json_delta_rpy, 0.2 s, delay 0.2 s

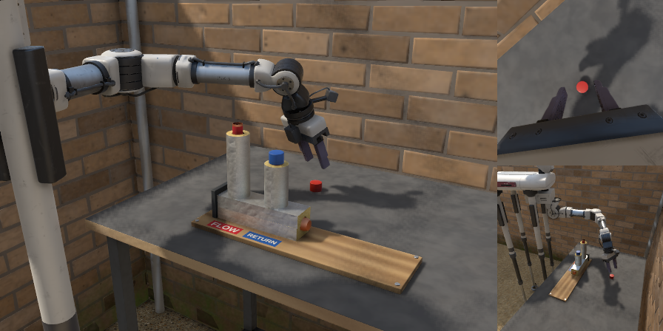R 700 -487 81, 27 -29 -92, -73 -68 0, 52. Base. Camera -423 -567 483, 92 20 -35, 21 -98 -2

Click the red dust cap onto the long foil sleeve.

{"arm": {"position": {"x": 0.1, "y": 0.0, "z": -4.1}, "grip": 0.33}}
